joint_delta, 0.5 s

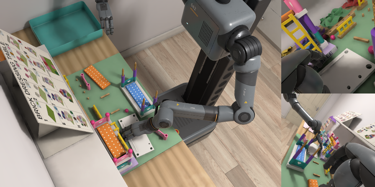R joints -19 78 16 115 131 -64 -69, 427 -316 247, 11 33 -94, 27 90 35, 34, tips 17 21 124, 26 72 125, 6 72 125, -13 40 67. L joints 3 37 -33 107 21 -49 29, 519 171 32, -1 -13 -99, -97 26 -2, 96, tips 17 6 123, 31 -124 114, 6 -115 124, -18 -110 120. Torso joints 708. Base. Camera 860 647 1415, -29 -41 -86, -87 49 6

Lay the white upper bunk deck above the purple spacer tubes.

R500500500500500500500499t500500500i500500500m500500500r500500499 L501494496487496509498500t500500500i500500500m500500499r500500500
